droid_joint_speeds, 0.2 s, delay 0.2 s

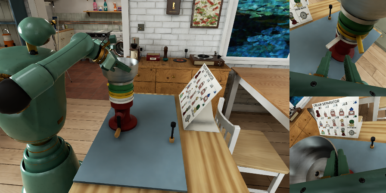R joints 122 40 -81 111 -126 72 37, 580 -62 357, 69 47 -55, 46 -87 -16, 4. L joints 135 74 -108 135 -96 48 -1, 464 170 248, 49 -63 -61, -79 -61 -1, 30. Torso joints 239. Base. Camera 720 -783 593, -8 89 -45, 100 9 1

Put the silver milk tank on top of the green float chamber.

[-0.02, -0.01, -0.01, 0.02, -0.05, -0.01, 0.04, 1.00, 0.00, 0.00, 0.00, 0.00, 0.00, 0.00, 0.00, 0.73, 0.000, 0.000, 0.000, 0.00]
